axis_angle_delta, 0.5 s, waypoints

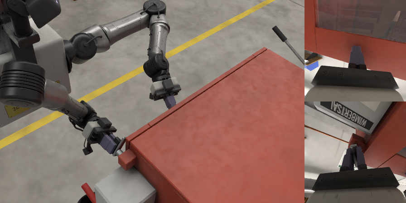R 444 89 1345, 100 1 0, -1 81 -58, 12. L 447 348 1355, 88 -29 -37, 32 95 1, 0. Base. Camera 907 -241 2177, -47 49 -73, 66 75 8

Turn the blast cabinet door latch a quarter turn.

right position: 0.1 0.0 0.0; rotation: -1.00 -0.01 0.00 46.6; gripper: 0.0
left position: 0.8 -0.5 -0.3; rotation: 0.03 0.61 -0.79 0.9; gripper: 0.0
base: 0.0 0.0 0.0
